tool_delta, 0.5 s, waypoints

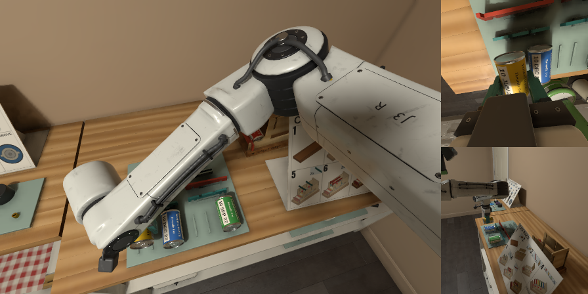R -196 514 140, 0 100 0, 96 0 27, 54. Base. Camera 605, 0 79 62, 100 0 0

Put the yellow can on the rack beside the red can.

R566622414500500499488 B500500500
